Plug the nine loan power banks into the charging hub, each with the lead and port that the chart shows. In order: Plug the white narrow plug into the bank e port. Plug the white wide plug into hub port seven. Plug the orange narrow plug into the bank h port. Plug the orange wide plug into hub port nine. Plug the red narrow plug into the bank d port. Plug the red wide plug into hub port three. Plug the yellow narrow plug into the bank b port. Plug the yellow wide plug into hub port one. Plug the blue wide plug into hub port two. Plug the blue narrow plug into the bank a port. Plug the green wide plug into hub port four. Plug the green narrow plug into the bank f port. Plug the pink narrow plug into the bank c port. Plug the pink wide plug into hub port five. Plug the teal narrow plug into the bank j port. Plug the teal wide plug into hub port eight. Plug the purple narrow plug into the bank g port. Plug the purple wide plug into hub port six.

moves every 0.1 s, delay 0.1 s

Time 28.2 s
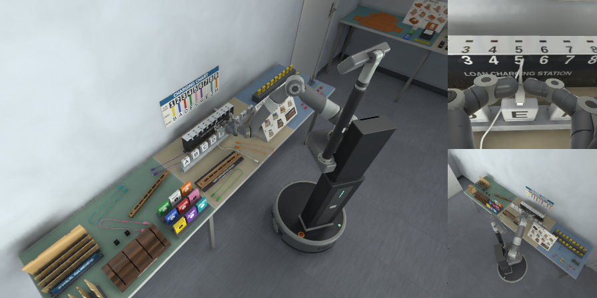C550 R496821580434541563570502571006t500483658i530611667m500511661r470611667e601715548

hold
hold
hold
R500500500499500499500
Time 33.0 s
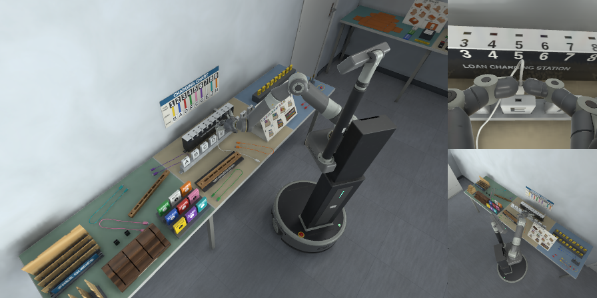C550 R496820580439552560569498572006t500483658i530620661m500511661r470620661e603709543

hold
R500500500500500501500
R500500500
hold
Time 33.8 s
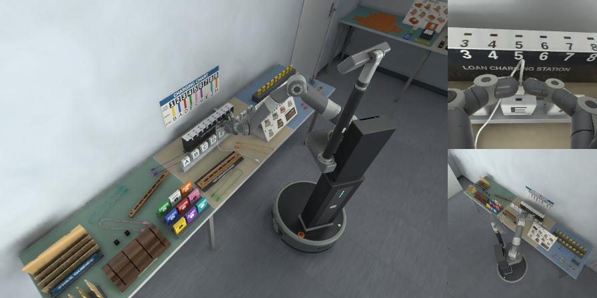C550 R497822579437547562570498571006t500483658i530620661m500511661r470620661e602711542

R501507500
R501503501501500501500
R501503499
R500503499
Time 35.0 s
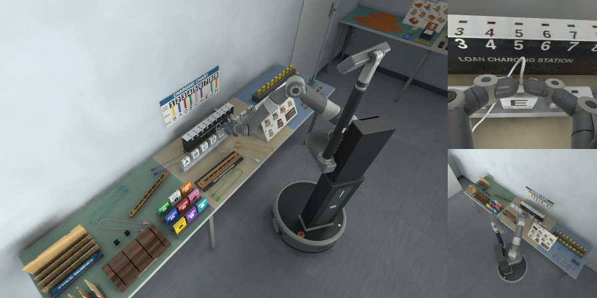C550 R497826579441555560570498571006t500483658i530620661m500511661r470620661e600713543

R499500501488500486500
R499500501488500487500
R498500501488500487500
R498500501488500487500
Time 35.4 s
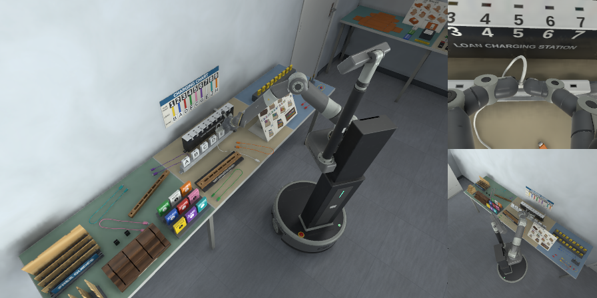C550 R497826579455575549570497571006t500483658i530620661m500511661r470620661e604710546

R499500501488500487500
R500500501488500487500
R500500501488499487500
R499501501489499487500
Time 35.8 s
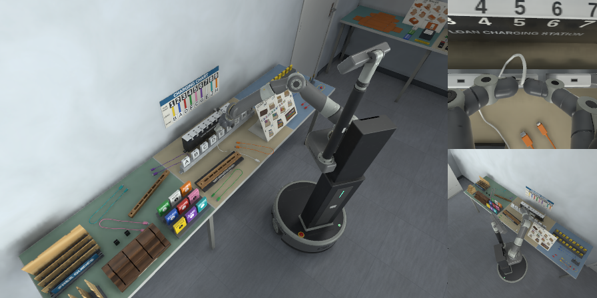C550 R497826579471589534570496572006t500483658i530620661m500511661r470620661e605716557

R500503501493500492500
R500506500497500497500
R501507500
R501508501i500507494r500506494
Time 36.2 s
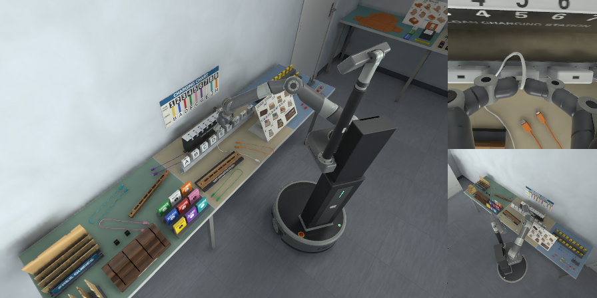C550 R497827578479595525569496573006t500483658i530620661m500512660r470620661e603724561

R501509502
R501510502
R501510502r500501500
R500510502r500499502
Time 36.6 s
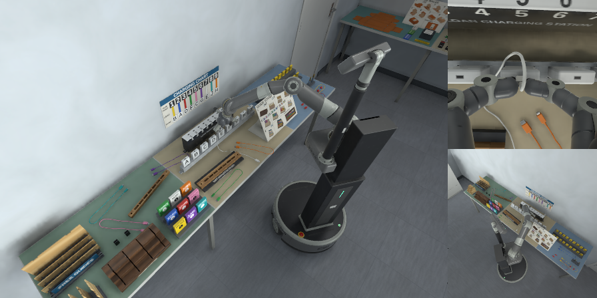C550 R497828578479595525569496573006t500483657i530626656m500512660r470625655e603725562

Rr500499501
R501508501
hold
hold
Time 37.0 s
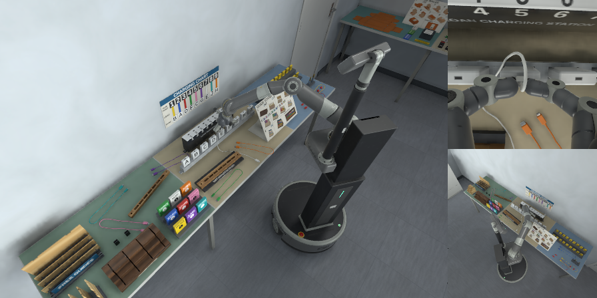C550 R497829578479595525569496573006t500483657i530626655m500512660r470621660e602725562

R500503501t500504499m500494498r500503497
R501501501t500501499m500498499r500502498
R501501501t500499500m500501500r500502499
R501501501t500498500m500502500
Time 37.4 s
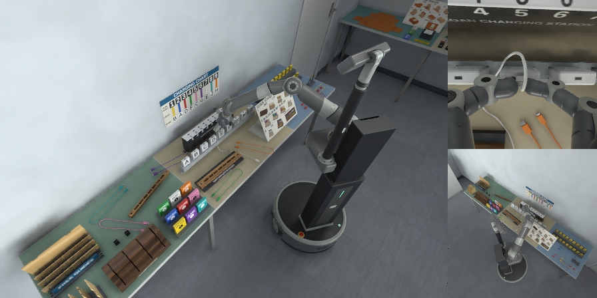C550 R497829578479595525569496573007t500483657i530626655m500512660r470619662e603725562

R500499501t500496500m500504500
R500497501t500495500m500505500r500501499
Rr500501499
Rt500499500i500499501m500504500r500502498
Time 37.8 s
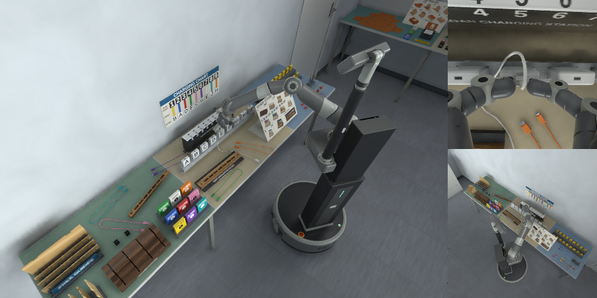C550 R497828579480595525569496573014t500479657i530626655m500516660r470621660e603725562

Rt500500501r500503498
hold
R500499500501500501500t500498501i500499501m500503501r500502498
R500499501504501505500
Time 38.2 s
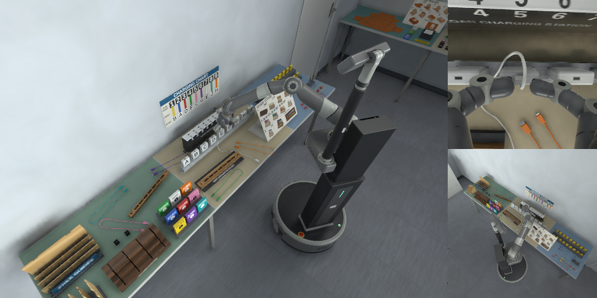C550 R497828579479594526569495572018t500478658i530626656m500519660r470624658e603725562

R499499501507502510500m500502500
R499498500509502512500m500501500
R499497500509502512500
R499498501509502512500
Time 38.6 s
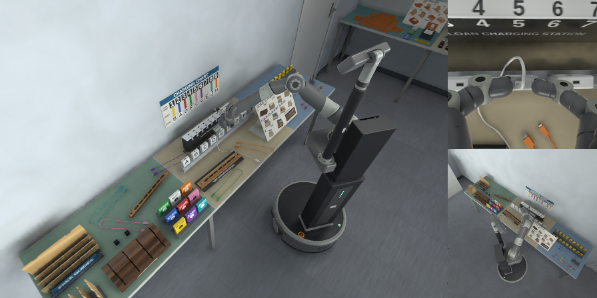C550 R496827579467587536571498570022t500476658i530625657m500521660r470624657e604718558

R499498501508502511500
R500498500505501507500
hold
R501500500501500500500
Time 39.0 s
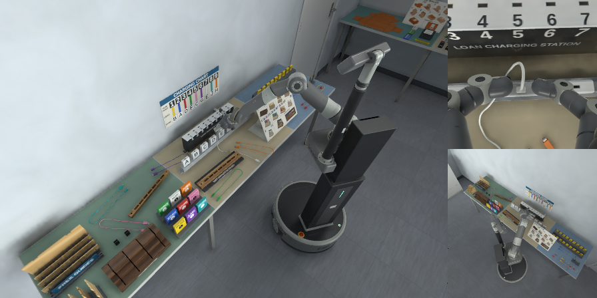C550 R496826580457579544573501569022t500476658i530625657m500521660r470624657e604712550

hold
Rt500505500m500496500
Rm500495500
R501500500t500505500m500495500
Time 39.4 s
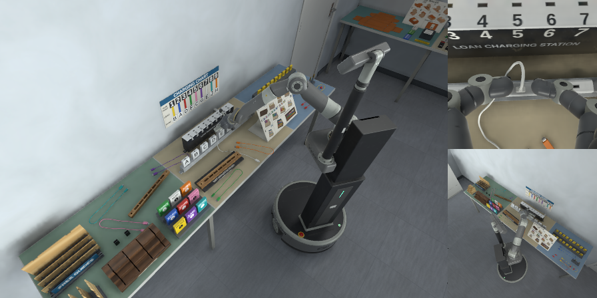C550 R496826580458579545573500569019t500478658i530625657m500520660r470624657e604712549

Rt500504500m500495500
R501500500t500503500m500495500
Rt500503500m500495500
Rt500504500m500495500
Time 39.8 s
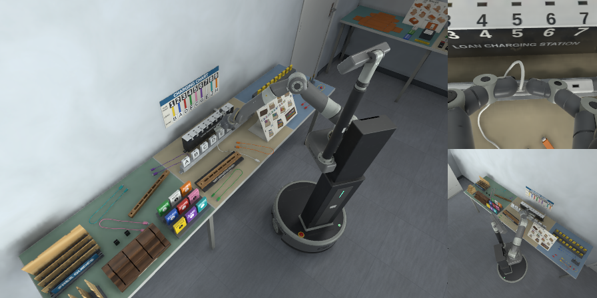C550 R496826580458579545573500569009t500482658i530625657m500514660r470624657e604712549

Rt500499500m500495500
Rm500495500
Rt500504497i500498501m500494496r500498502
Rt500511494i500495504m500487491r500495505
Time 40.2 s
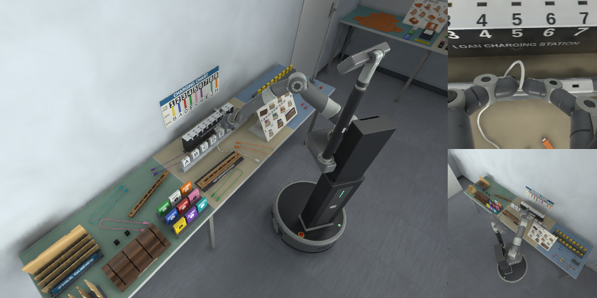C550 R496826580458579545573500569004t500482659i530625657m500509660r470624657e604712549

Rt500514492i500492506m500483488r500493506
Ri500492506r500492506
Rt500512493i500492506m500484490r500492506
Rt500509496i500492506m500489494r500492506
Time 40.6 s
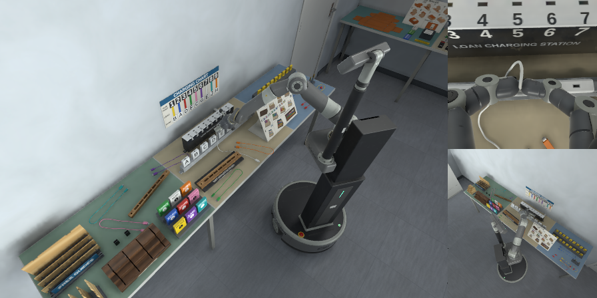C550 R496826580457579545573500569000t500484658i530616663m500508659r470616664e604712549

Rt500508496i500492505m500490495r500492505
R500500501t500510495i500492505m500487493r500492505
R500501501i500492505m500487492r500492505
R500503501t500508496i500492505m500491495r500492505
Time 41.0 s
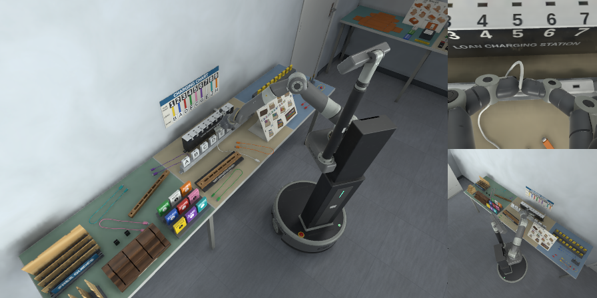C550 R496826580457579545573500569000t500484658i530607669m500508660r470607670e604712549

R500506501t500509495i500492505m500489494r500492505
R501508501t500511494i500491504m500487492r500493503
R501509500t500512493m500485491r500496502
R502511500t500513493m500483490r500497501
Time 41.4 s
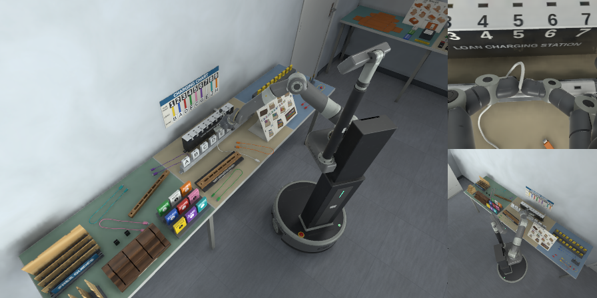C550 R495827580457578545572500569000t500484658i530597675m500508659r470598675e603712549

R502512500t500515492i500499501m500482489r500497501
Rm500482490
hold
Rt500513493r500498501
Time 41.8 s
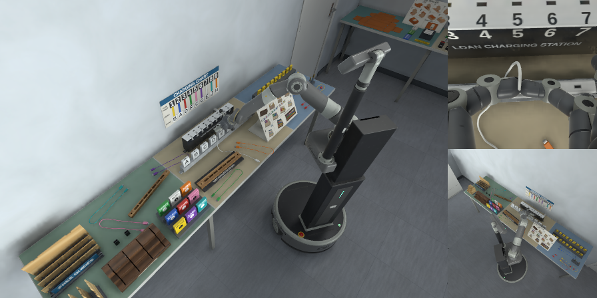C550 R495827580457578545573500569000t500486657i530595676m500506657r470596675e603713549

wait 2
R501506500t500509495i500505497m500487493r500504498
R501502499t500501499i500517491m500500499r500506497
R501501499t500493502i500521488m500511503r500522487
R500500499t500492502i500520487m500513503r500522486
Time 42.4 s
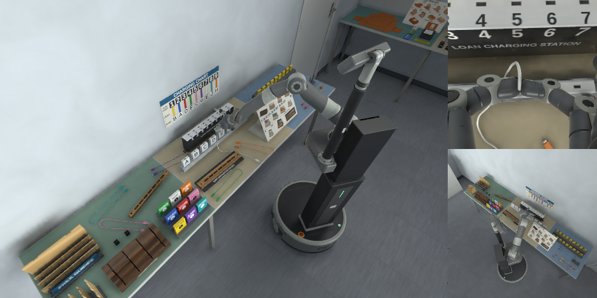C550 R496827580458579545573500569000t500486657i530600674m500507657r470598674e603713549

R500499500t500491502i500512491m500514504r500519487
R500498500t500494500i500508493m500512503r500511491
R500497500t500498500i500506494m500503501
Rm500499500
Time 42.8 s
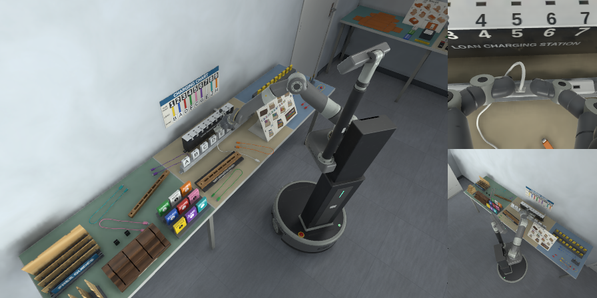C550 R496827580458579545573500569020t500478658i530620661m500521660r470621660e604712549

Rt500501500i500503497
Rr500501499
R501499499t500498500m500502500
R506493493t500495500m500505500
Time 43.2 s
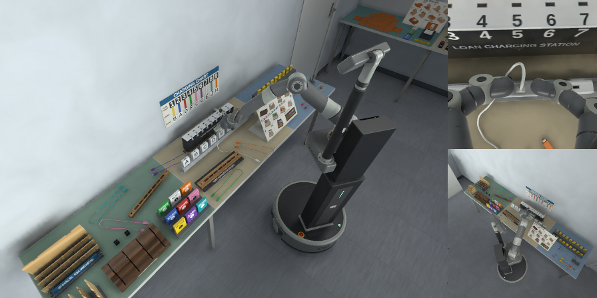C550 R496826580458579545573500569019t500478658i530624657m500520660r470624657e604712549

R514485486
R522480478499500502500t500496500
R528479474499502504500
R526485476497504508500
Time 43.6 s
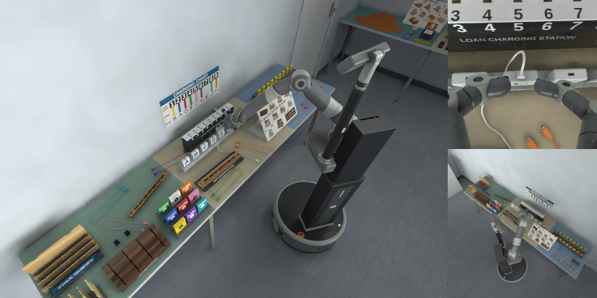C550 R501821574456578544573502569028t500474658i530624657m500525660r470625657e608704546

R522492480494506512500
R520498484491508513500
R521501484487509513500e515486500
R523504483483509512500e517489511
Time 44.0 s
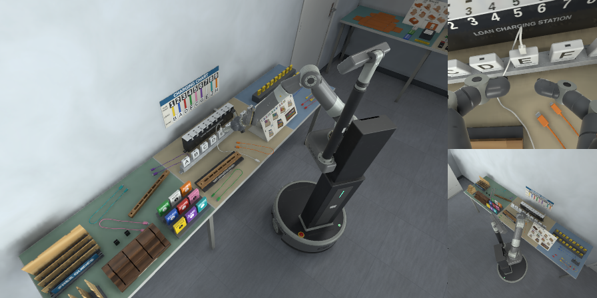C550 R511816565448574542576519562029t500473658i530624657m500525660r470625657e615693538

R526507483479507511500e520491521
R527511482477502506500e522494530
R527513482478494500500
R525513484482487494500
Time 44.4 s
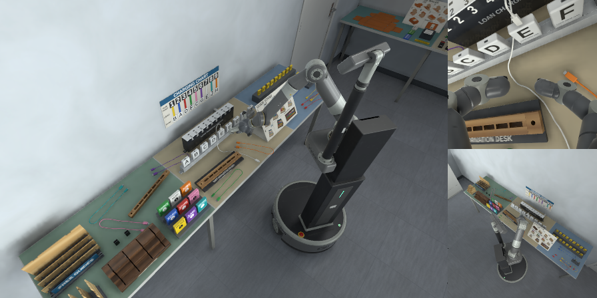C550 R522819557440576526577546544029t500473658i530624657m500525660r470625657e624689547

R522513487487483490500
R517510487491481488500
R514508488495481487500e486495464
R513506489499480487500e484499465
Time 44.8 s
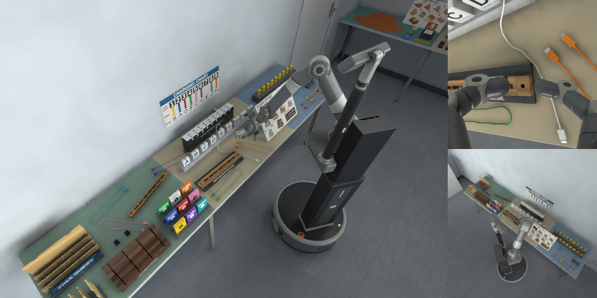C550 R532825550448585497572546551029t500473658i530624657m500525660r470625657e628688549

R516509489502479484500e481503466
R516510487503478482500e478507468
R518512484504479480500
R520513482505481478500
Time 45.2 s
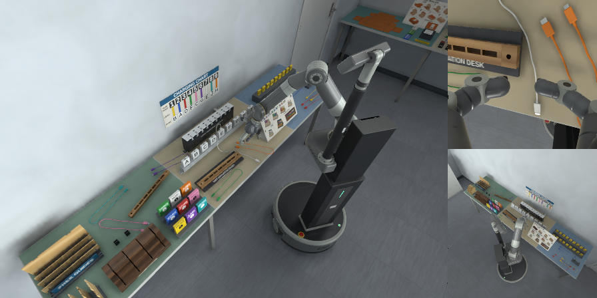C550 R539829544471595485562530572029t500473658i530624657m500525660r470625657e620688535

R522515480504486475500
R523518478503491472500
R523523478501496471500
R522528480499499472500
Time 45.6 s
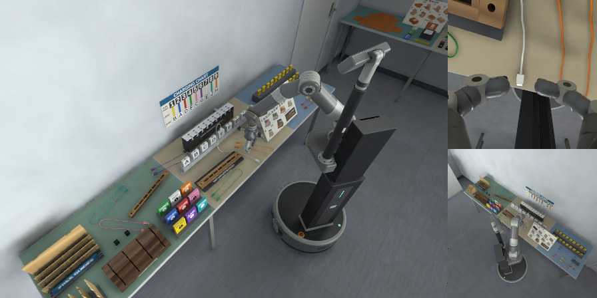C550 R550836536510599487552506585029t500473658i530624657m500525660r470625657e609696523

R515530486498501479500
R507528492498501487500
R502516497
R501505499500500499500
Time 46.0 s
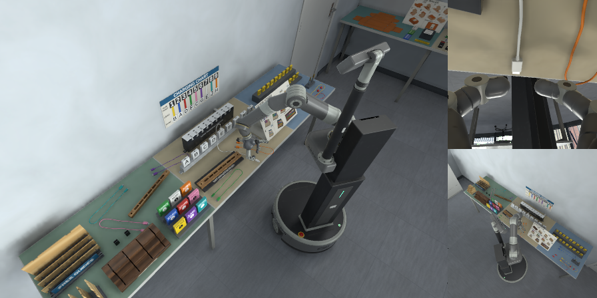C550 R558848530540591486552491585029t500473658i530624657m500525660r470625657e596713520

hold
hold
R499487500
R500473500500499501500
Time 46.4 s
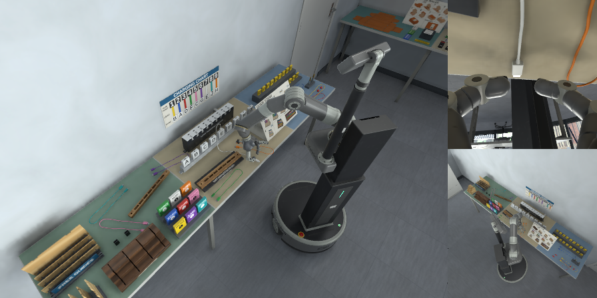C550 R558849529541590486552490585029t500473658i530624657m500525660r470625657e595715520

R502470499501494506500
R503476498502487511500
R503483497502481515500
R503489497502478516500
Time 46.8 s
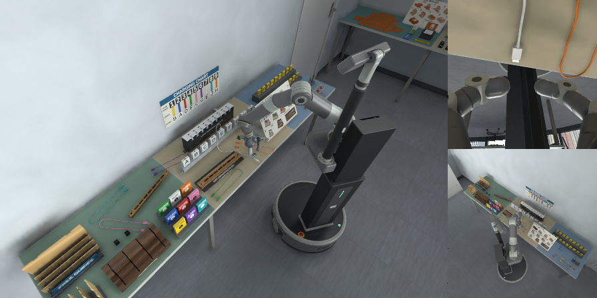C550 R558838529533594491544493590029t500473658i530624657m500525660r470625657e603703518

R503492498501476516500
R503493498500476516500
R504494498500476516500
R504495498499475515500
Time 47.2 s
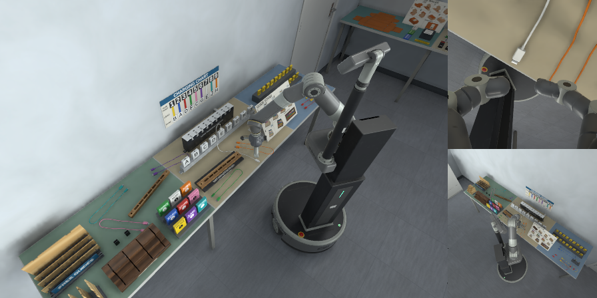C550 R559834528511599500510499599029t500473658i530624657m500525660r470625657e615690517

R504497498498475514500
R504499498498475513500
R505500498499474513500
R505501497499474513500
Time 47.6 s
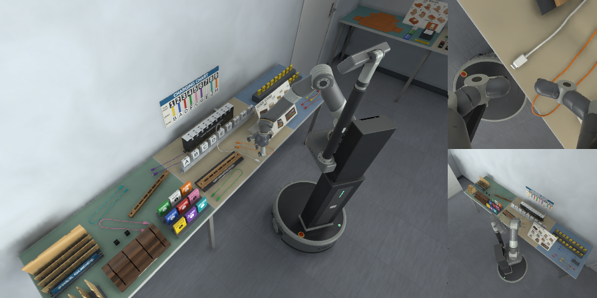C550 R560833527489599498472499596029t500473658i530624657m500525660r470625657e624683523

R504502498499475512500
R503504500500475511500
R502505500501475511500
R502505499502474511500
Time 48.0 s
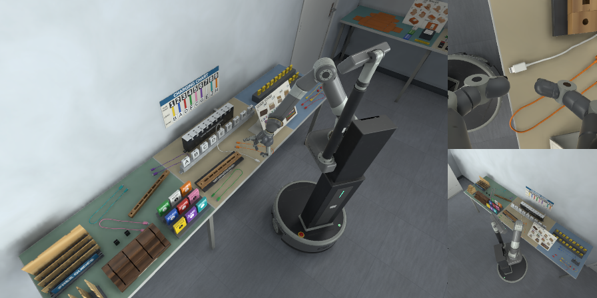C550 R561834526474596491437490577029t500473658i530624657m500525660r470625657e629682536

R502505499505474511500
R502505499507475511500
R502505499509475510500
R502506500511476509500
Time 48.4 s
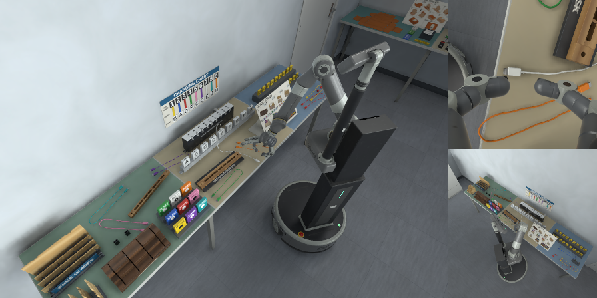C550 R562836525463592486415473545029t500473658i530625657m500525660r470625657e631684547

R501505499514477507500
R501505498516477506500
R500504498516478505500
R501504500516480504500
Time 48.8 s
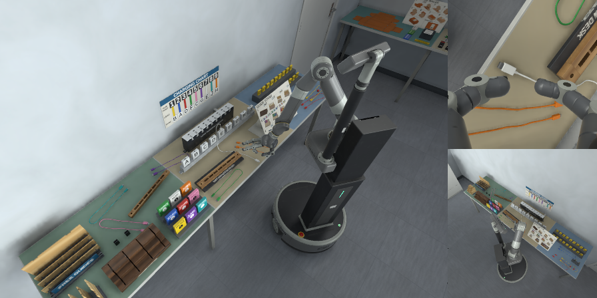C550 R562838525457590489410457505029t500473658i530624657m500525660r470625657e628684540

R501503500517481502500
R500503499518481501500
R500503499518481501500
R500504499518481500500
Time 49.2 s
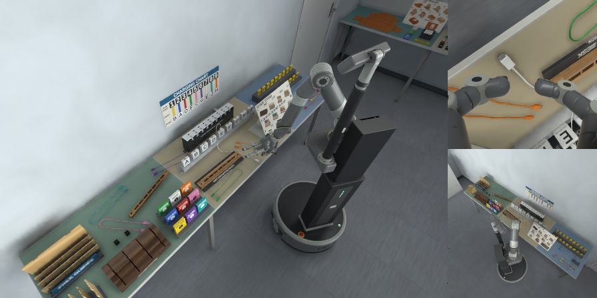C550 R562840525455589498416457466029t500473658i530624657m500525660r470625657e623684523

R500503499519481499500
R500503499519480498500
R500504499519479497500
R500506500519480496500
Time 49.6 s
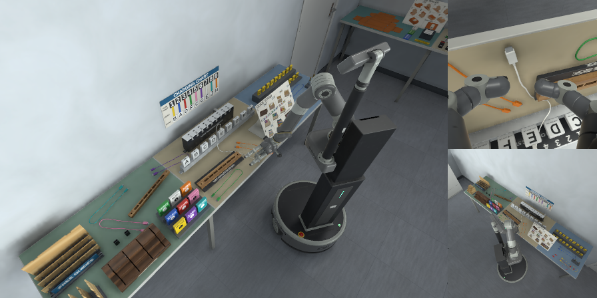C550 R562841525456589508432472432029t500473658i530624657m500525660r470625657e621686504

R500514499513487497500
R500522499506495499500e483522478
R500518501e487516489
R500507500501500500500e495507496
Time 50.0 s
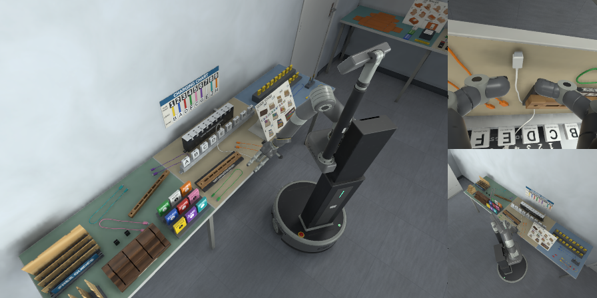C550 R562847525457589516448489416029t500473658i530624657m500525660r470625657e617693490

hold
hold
R502506501499501499500t500504500m500496500
R503511501498501497500t500504499i500499501m500496498r500499501
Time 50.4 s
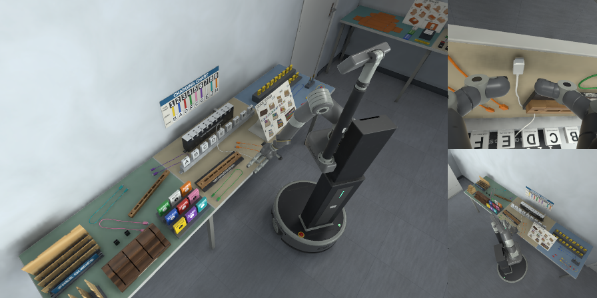C550 R562849525457589516448490415029t500473658i530624657m500525660r470625657e616695489

R502512500498500496500t500503500i500500501m500497500r500500501
R501512500498500497500t500503499i500499502m500497498r500498502
R501511500t500501501i500501500m500500501r500500501
R500509500t500501499i500498502m500497499r500499501
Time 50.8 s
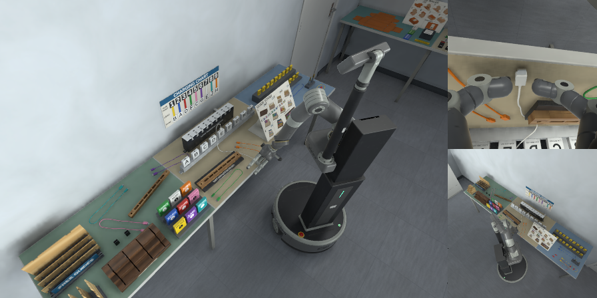C550 R563854525461591514447490416022t500476657i530625657m500522660r470625657e612697493

R500506500t500499500i500500499m500501501r500502498
R501504500
R501502500t500499501
Ri500505496r500502498
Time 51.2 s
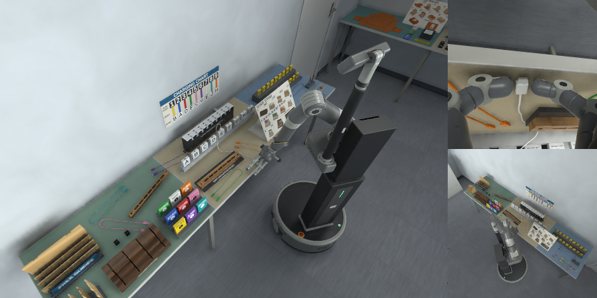C550 R563857525461591514446490416021t500477657i530622660m500521660r470623658e610700493

Ri500505496
hold
Rt500503501m500496500r500502498
Rt500504501m500495500
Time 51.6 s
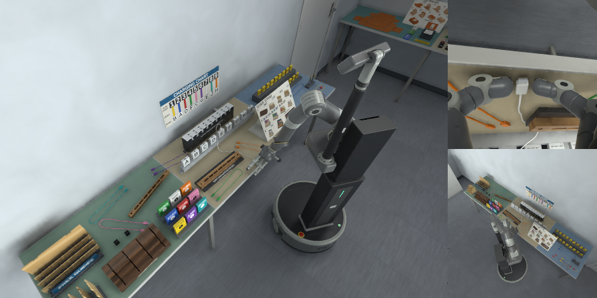C550 R563857525461591514446490416021t500477657i530624658m500522660r470622659e610700493

hold
Rt500503501m500495500r500503497
Rt500503501m500495500
Rm500495500
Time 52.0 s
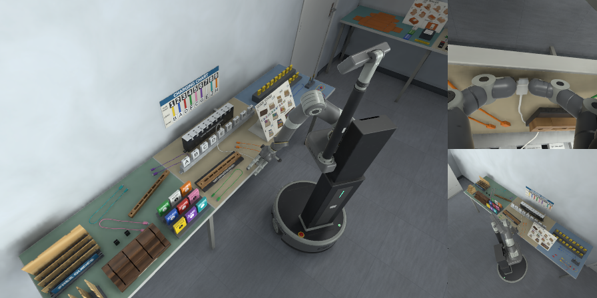C550 R563857525461591514446490416013t500481657i530625657m500517660r470621660e610700493

Rt500503500m500495500
Rt500501499i500499501m500496498r500503497
Rt500506496i500496503m500488493r500500499
Rt500510493i500493506m500481487r500496503
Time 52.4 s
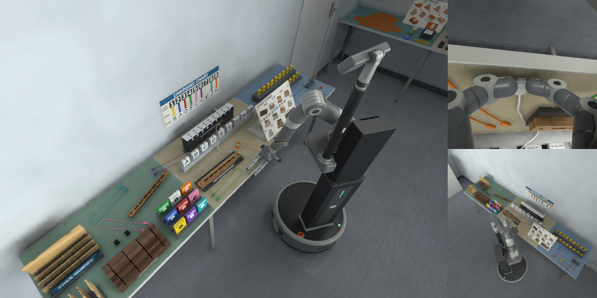C550 R563857525461591514446490416009t500482658i530625657m500514661r470621660e610700493

Rt500512493i500493506m500479486r500494505
Rt500513493i500492506m500478486r500494504
Ri500492506r500496503
Ri500492506r500496503
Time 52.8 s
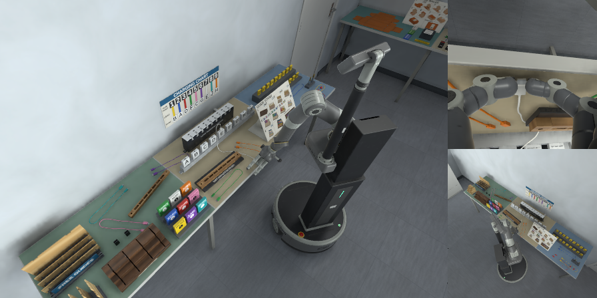C550 R563857525461591514446490416009t500482657i530616664m500514660r470612668e610700493

Ri500492505r500494504
Rt500510495i500495503m500483490r500497502
Rt500504498i500501499m500494497r500501499
Rt500499500i500506496m500501500r500504497
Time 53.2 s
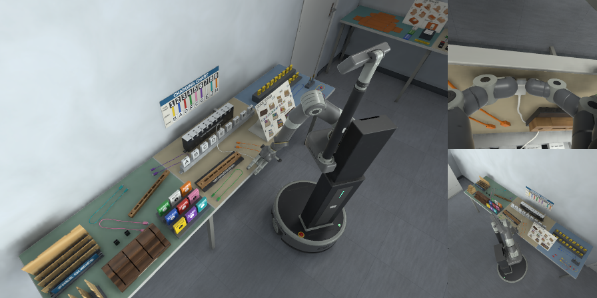C550 R563857525461591514446490416009t500482657i530607670m500514660r470607671e610700493

Rt500498500m500502500
Rt500496500m500504500
Rt500494500m500505500
Rt500488502i500506496m500510500r500507495
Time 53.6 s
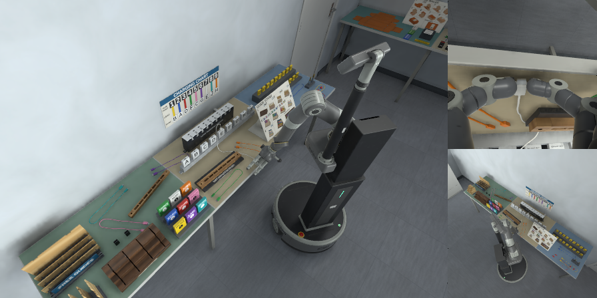C550 R563857525461591514446490416012t500481657i530613666m500516660r470611668e610700493

Rt500487502i500509493r500510492
Rt500488502i500509493r500511491
Rt500490502i500505495r500508493
Rt500492503i500505496
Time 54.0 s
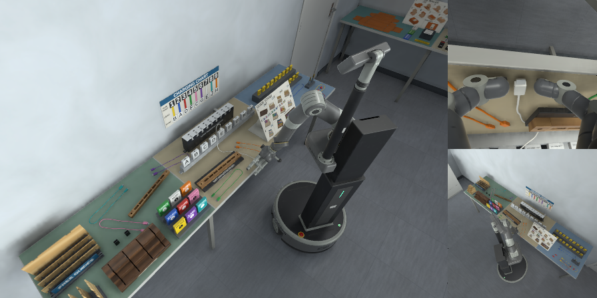C550 R563857524461591514447490416031t500471656i530620661m500525660r470620661e610700492

Ri500504496r500503498
hold
Rt500497503i500505496r500501499
Ri500503497
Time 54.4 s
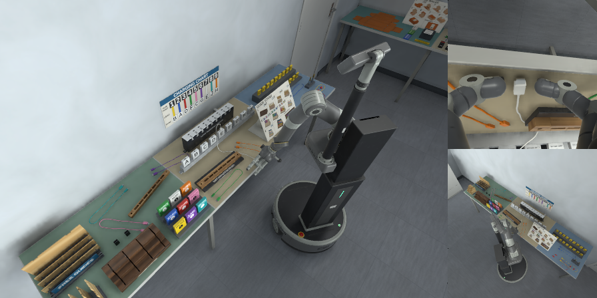C550 R563857524461591514447490416034t500468657i530621660m500525660r470625657e610700492

Rt500498503i500504496
Rt500499503i500501499
Rt500499503
Rt500499503
R500500500t500499503
